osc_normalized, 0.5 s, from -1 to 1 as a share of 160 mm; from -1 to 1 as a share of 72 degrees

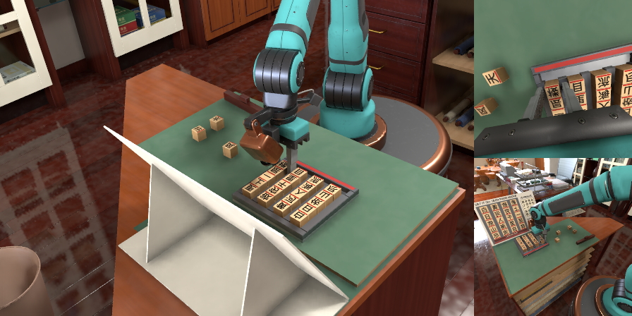R 542 349 756, 0 0 -100, -23 97 0, 36. Camera 1037 1113 1430, -36 -73 -58, -86 51 -9

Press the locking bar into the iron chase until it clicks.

[-0.109, -0.381, 0.203, 0.003, 0.000, 0.229, 0.35]
